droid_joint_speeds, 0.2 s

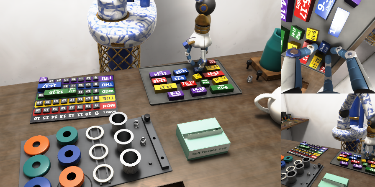R joints -55 39 5 107 -13 31 -122, 314 389 43, 9 2 -100, -97 -22 -9, 31, tips 0 -39 147, 14 8 147, -13 8 147. Torso joints 495. Base. Camera 1272 171 706, -75 -2 -66, -4 100 1

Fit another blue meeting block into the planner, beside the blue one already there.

[-0.01, 0.08, -0.01, 0.00, -0.02, -0.07, 0.03, 0.78, 0.000, 0.000, 0.000, 0.000, 0.000, 0.000, 0.000, 0.000, 0.000, 0.000, 0.000, 0.000, 0.00]
